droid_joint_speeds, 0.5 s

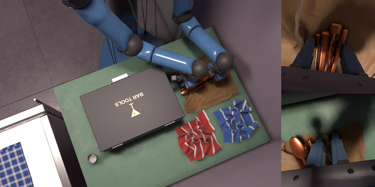R joints -48 28 69 -6 -108 -45, 418 122 16, -6 -21 -98, -100 -2 6, 18. L joints 11 3 105 0 -108 -93, 441 286 17, 0 0 -100, 99 14 0, 52. Torso joints 652. Base. Camera 674 -210 1339, -21 8 -97, 37 93 0

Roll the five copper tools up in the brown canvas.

[0.03, 0.05, -0.08, 0.00, 0.02, -0.03, 0.93, 0.00, 0.00, 0.00, 0.00, 0.00, 0.00, 0.59, 0.000, 0.000, 0.000, 0.000]
